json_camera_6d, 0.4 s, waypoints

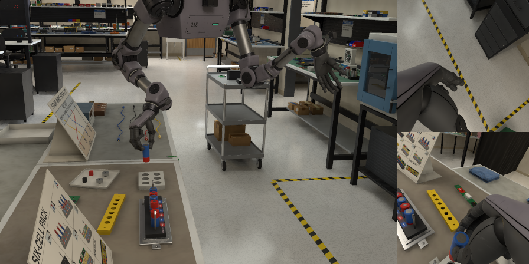R -196 54 1579, 20 98 -2, -81 15 -57, 20, tips 15 30 124, 22 65 125, 5 64 125, -12 41 57, -27 38 52. L 585 -212 1743, 52 75 -42, -12 -42 -90, 96, tips 15 12 123, 26 -105 124, 5 -106 125, -16 -106 122, -40 -102 103. Base. Camera 672, 2 -96 -29
{"right": {"position": [-0.196, 0.054, 1.579], "rotation": [0.553, -0.130, -0.823, -0.808, 0.154, -0.568], "gripper": 0.020, "thumb": [0.015, 0.030, 0.124], "index": [0.022, 0.065, 0.125], "middle": [0.005, 0.064, 0.125], "ring": [-0.012, 0.041, 0.057], "little": [-0.027, 0.038, 0.052]}, "left": {"position": [0.585, -0.212, 1.743], "rotation": [0.846, -0.516, 0.130, -0.119, -0.422, -0.899], "gripper": 0.096, "thumb": [0.015, 0.012, 0.123], "index": [0.026, -0.105, 0.124], "middle": [0.005, -0.106, 0.125], "ring": [-0.016, -0.106, 0.122], "little": [-0.040, -0.102, 0.103]}, "base": [0.000, 0.000, 0.000]}

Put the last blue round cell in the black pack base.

{"right": {"position": [-0.176, 0.080, 1.485], "rotation": [0.498, -0.124, -0.858, -0.849, 0.133, -0.511], "gripper": 0.005, "thumb": [0.016, 0.039, 0.121], "index": [0.022, 0.061, 0.124], "middle": [0.005, 0.060, 0.123], "ring": [-0.012, 0.042, 0.056], "little": [-0.027, 0.039, 0.052]}, "left": {"position": [0.585, -0.212, 1.742], "rotation": [0.846, -0.517, 0.130, -0.119, -0.422, -0.899], "gripper": 0.096, "thumb": [0.015, 0.012, 0.123], "index": [0.026, -0.105, 0.124], "middle": [0.005, -0.106, 0.125], "ring": [-0.016, -0.106, 0.122], "little": [-0.040, -0.102, 0.103]}, "base": [0.000, 0.000, 0.000]}
